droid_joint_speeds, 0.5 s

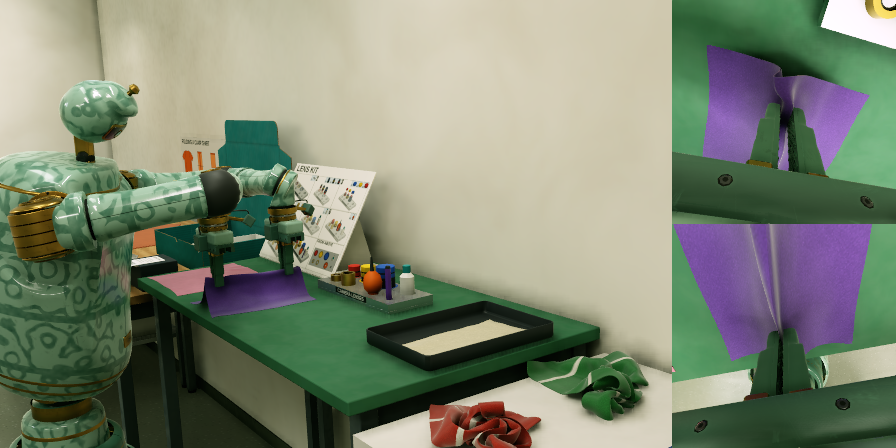R joints 110 -11 -95 97 -114 100 44, 343 129 912, 0 0 -100, 52 -85 0, 2. L joints 98 47 -83 109 126 -115 -48, 496 213 911, 1 0 -100, 54 -84 1, 9. Torso joints 236. Base. Camera 619 -1613 1336, 0 98 -17, 100 -1 -5

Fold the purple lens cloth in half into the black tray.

[0.13, 0.02, 0.11, 0.00, 0.10, 0.10, -0.06, 1.00, 0.18, 0.00, -0.02, 0.00, 0.22, -0.11, 0.08, 0.96, 0.000, 0.000, 0.000, 0.000]
